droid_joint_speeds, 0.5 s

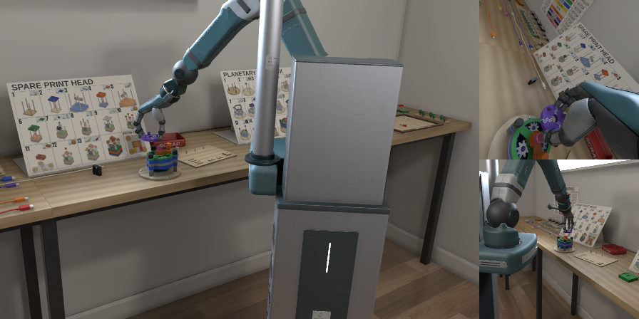R joints -68 23 114 5 0, 247 516 125, 0 0 -100, 37 93 0, 51, tips 15 15 124, 24 80 125, 6 81 126. Torso joints 610. Base. Camera -1191 221 558, 94 1 -33, 2 -100 4

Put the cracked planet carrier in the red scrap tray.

[0.40, -0.08, 0.16, -0.08, 0.01, 0.62, 0.000, 0.000, 0.000, 0.000, 0.000, 0.000, 0.000, 0.000, 0.000, 0.000, 0.000, 0.000, 0.000]
